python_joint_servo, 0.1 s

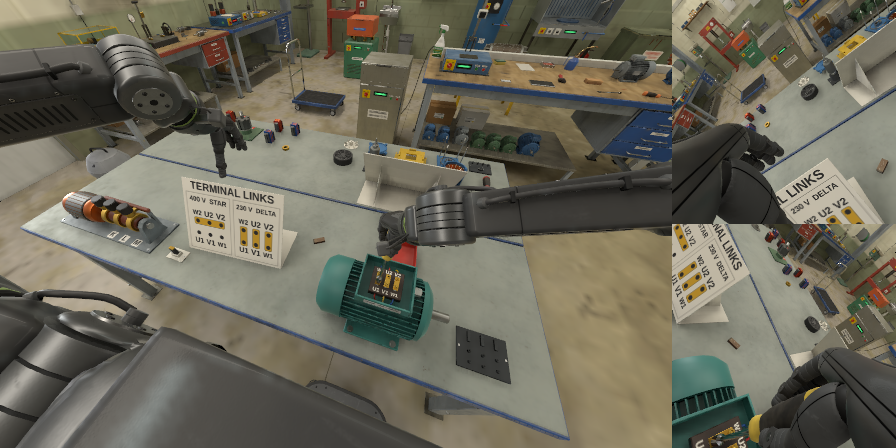R joints 114 24 -117 125 62 -54 80, 423 11 400, -4 -5 -100, 84 55 -6, 21, tips 13 21 105, 17 52 105, 3 58 104, -10 50 101, -23 53 91. L joints 7 109 4 124 84 -64 53, 443 369 528, 0 0 -100, -98 -21 0, 81, tips 13 10 103, 18 -89 104, 3 -90 105, -11 -90 102, -24 -88 86. Torso joints 936. Base. Camera 125 26 802, 61 21 -76, 33 -94 0
right.servo_j([1.991, 0.417, -2.038, 2.180, 1.087, -0.940, 1.392])
right.gripper.move(0.021)
right.move_thumb(0.013, 0.021, 0.105)
right.move_index(0.017, 0.052, 0.105)
right.move_middle(0.003, 0.058, 0.104)
right.move_ring(-0.010, 0.050, 0.101)
right.move_little(-0.023, 0.053, 0.091)
left.servo_j([0.126, 1.910, 0.067, 2.172, 1.458, -1.109, 0.923])
left.gripper.move(0.081)
left.move_thumb(0.013, 0.010, 0.103)
left.move_index(0.018, -0.089, 0.104)
left.move_middle(0.003, -0.090, 0.105)
left.move_ring(-0.011, -0.090, 0.102)
left.move_little(-0.024, -0.088, 0.086)
torso.move(0.936)
base.move(0.000, 0.000, 0.000)

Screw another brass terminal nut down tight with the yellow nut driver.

right.servo_j([2.012, 0.229, -2.024, 2.122, 1.177, -1.272, 1.970])
right.gripper.move(0.006)
right.move_thumb(0.014, 0.050, 0.094)
right.move_index(0.017, 0.040, 0.100)
right.move_middle(0.004, 0.047, 0.100)
right.move_ring(-0.009, 0.047, 0.101)
right.move_little(-0.023, 0.052, 0.091)
left.servo_j([0.130, 1.907, 0.064, 2.170, 1.458, -1.110, 0.919])
